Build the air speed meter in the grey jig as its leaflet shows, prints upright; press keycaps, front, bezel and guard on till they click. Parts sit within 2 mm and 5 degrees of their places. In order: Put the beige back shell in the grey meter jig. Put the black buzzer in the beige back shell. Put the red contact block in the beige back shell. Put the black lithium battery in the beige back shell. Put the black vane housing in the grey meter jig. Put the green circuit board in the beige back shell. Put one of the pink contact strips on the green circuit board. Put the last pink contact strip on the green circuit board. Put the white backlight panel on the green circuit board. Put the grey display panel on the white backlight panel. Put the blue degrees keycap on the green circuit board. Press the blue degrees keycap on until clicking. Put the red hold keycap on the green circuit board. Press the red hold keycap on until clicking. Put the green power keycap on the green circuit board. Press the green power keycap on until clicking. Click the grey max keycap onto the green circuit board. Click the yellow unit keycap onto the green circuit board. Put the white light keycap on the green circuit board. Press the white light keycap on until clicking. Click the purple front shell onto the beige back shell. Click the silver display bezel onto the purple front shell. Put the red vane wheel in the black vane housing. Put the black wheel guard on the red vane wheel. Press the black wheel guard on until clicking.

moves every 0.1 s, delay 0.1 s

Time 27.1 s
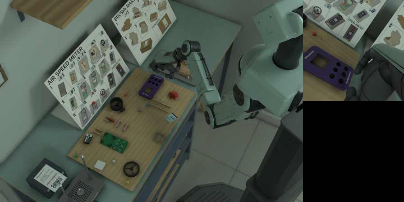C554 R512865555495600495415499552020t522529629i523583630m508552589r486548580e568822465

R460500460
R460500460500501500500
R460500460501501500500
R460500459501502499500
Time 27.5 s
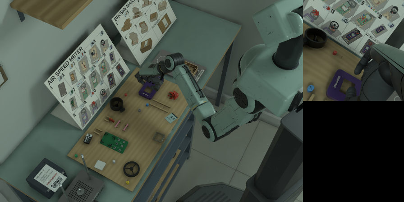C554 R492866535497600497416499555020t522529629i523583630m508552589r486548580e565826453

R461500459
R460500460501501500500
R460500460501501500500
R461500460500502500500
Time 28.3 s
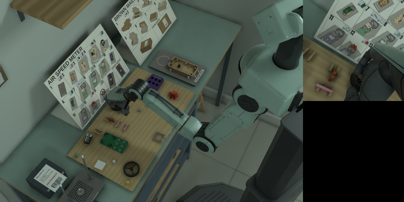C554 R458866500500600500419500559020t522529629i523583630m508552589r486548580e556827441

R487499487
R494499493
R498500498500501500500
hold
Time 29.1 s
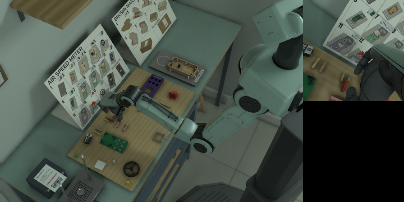C554 R452867494500600500421500561020t522529629i523583630m508552589r486548580e553826439

R499511499
R500511500
R501511500
R500510500
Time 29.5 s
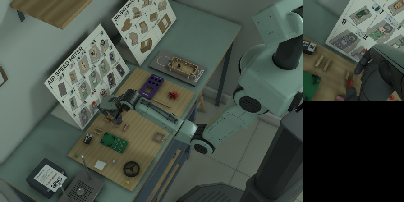C554 R451871493500600500421500562020t522529629i523583630m508552589r486548580e553826439

R500507500
hold
hold
hold
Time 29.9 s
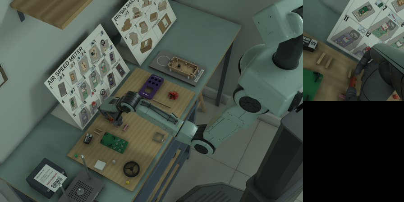C554 R452874493500600500421500562020t522529629i523583630m508552589r486548580e554826438

R500500500t500503500i500497501
Rt500505500i500496501
Ri500495500
Rt500503500i501495500
Ri501495500
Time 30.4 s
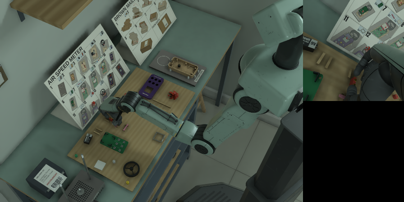C554 R451874493500600500421500562013t522533629i523579631m508552589r486548580e554826438

Rt500502500i501495500
Rt500502500i500495500
Rt500499499i500499499
Rt500502499i500497498m500500498r500500498
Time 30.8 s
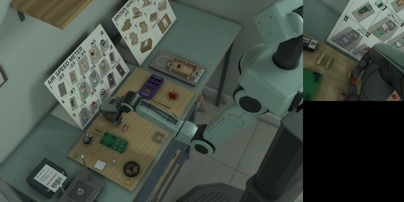C554 R451874493500600500421500562010t522534629i524574631m508552589r486548580e554826438

Rm500500496r500500496
R500496500t501504499i501496499
R500488500t501504498i501495498m500500496r500500496
R502482503500504500500i501494498m500500496r500500497
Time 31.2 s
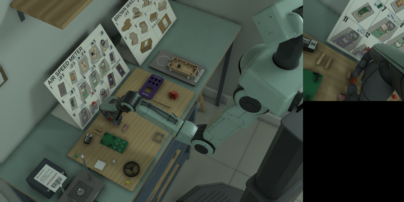C554 R452873493500600500421500562009t522535629i524574631m508552586r486548576e554826438

R507479508500512500500t500504498m500500496r500500497
R514483513500521500500m500500496r500501497
R519491517500529500500
R522497520500534500500m500500496r500501497
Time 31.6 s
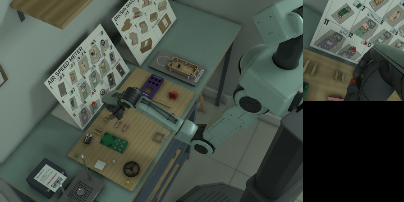C554 R456865498499600500438500579009t523535629i524574631m508552580r486549572e553826438

R522498522500536499500
R523500523500537499500m500501497r500501497
R523501522501537499500
R523500522501536499500
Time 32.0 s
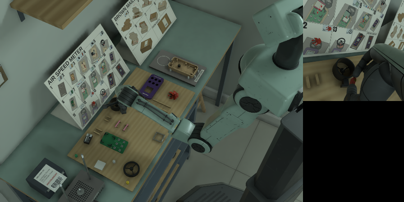C554 R466864507499600499489500599010t523535629i524574631m508553576r486550568e551825439

R523500522500536499500m500501500r500502499
R522502521500534498500
R519505518500529498500
R514508514500522499500
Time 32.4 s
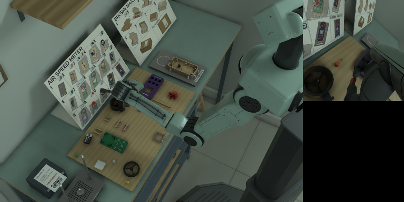C554 R476865516499600500540500592010t523535629i524574631m508554576r486552567e543822445

R509512508500514499500
R505510504500507499500
R502505502
R500501501500501500500
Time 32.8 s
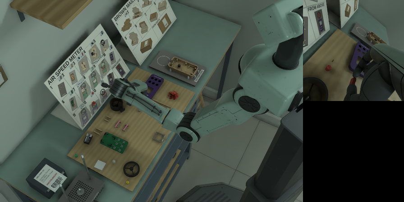C554 R479869520500600500557500582010t523535629i524574631m508554576r486552567e540819448

R500500500
hold
R500502499
R500505499
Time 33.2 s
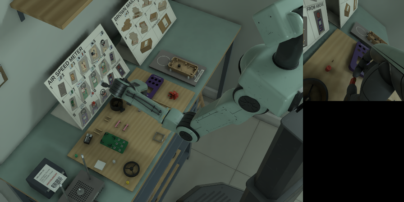C554 R479869520500600500557500582010t523535629i524574631m508554576r486552567e539819449

R500508500
R500509500
R500507500
R500505500
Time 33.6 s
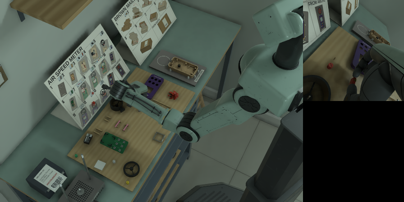C554 R479873520500600500557500582010t523535629i524574631m508554576r486552567e540819448

R500503500
hold
hold
Rt500502499i501497499
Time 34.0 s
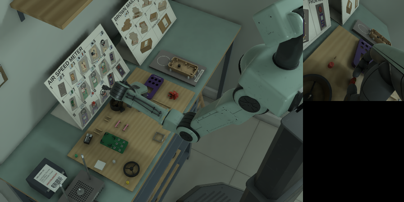C554 R479874520500600500557500582010t523535629i524574631m508554576r486552567e540819448

Rt500499500i500499500
Ri500501500
hold
Rt500499500i500502500
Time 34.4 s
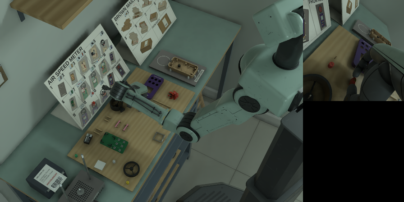C554 R479874520500600500557500582011t523534629i524575631m508554576r486552567e540819448

Rt500498500i500502500
Rt500495500i499506500m500499502r500499502
Rt500497500i499506499m500499506r500498506
Rt500499500i499504499m500498509r500499506
Rm500499509r500499507
